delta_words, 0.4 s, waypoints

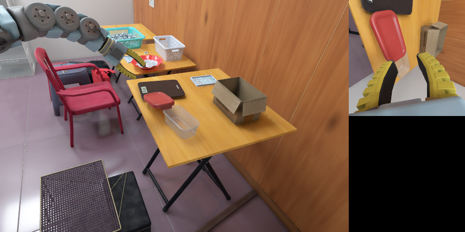R -116 371 772, 73 66 16, 53 -70 47, 41. Camera 574, 4 60 80, 100 -6 0

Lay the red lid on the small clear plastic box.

R down 96 tipaway 0 close 1
